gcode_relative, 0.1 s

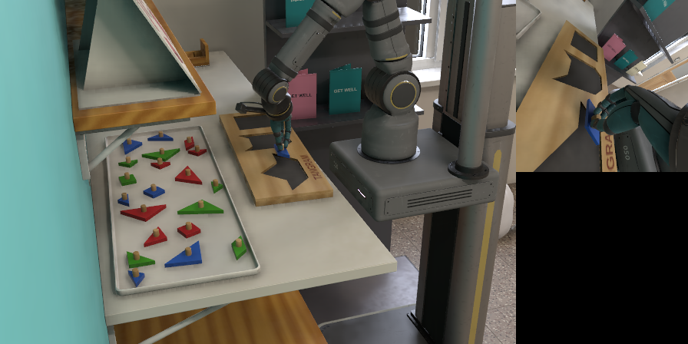R 297 -103 61, 0 0 -100, -59 -81 0, 7, tips 13 31 105, 20 51 105, 5 50 105. Base. Camera 749 1346 736, -23 -87 -44, -96 27 -3

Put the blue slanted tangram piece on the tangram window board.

G91 G1 X-0.5 Y0.1 Z-3.7 A0.0 B0.0 C0.0 S3.2
